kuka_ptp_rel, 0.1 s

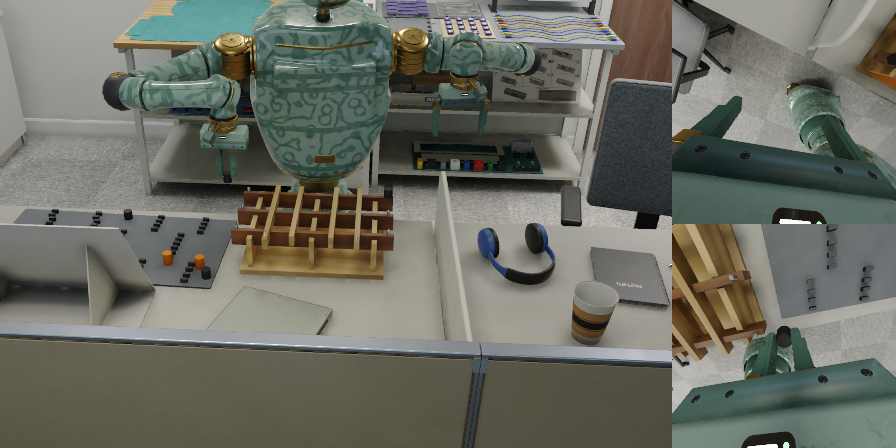R joints 84 68 -69 136 -133 122 36, 372 -271 164, -1 -1 -100, -19 -98 1, 20. L joints 77 81 -45 140 153 -134 109, 333 326 234, 0 0 -100, 0 -100 0, 110. Torso joints 240. Base. Camera 2011 -215 1007, -84 11 -52, 13 99 1

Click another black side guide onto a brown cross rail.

R: PTP_REL {A1 -0.01, A2 -2.76, A3 -0.35, A4 -0.03, A5 -0.90, A6 0.44, A7 2.09}
R: GRIP(0.0)
L: PTP_REL {A1 0.09, A2 -0.06, A3 -0.03, A4 0.09, A5 0.09, A6 -0.08, A7 0.21}
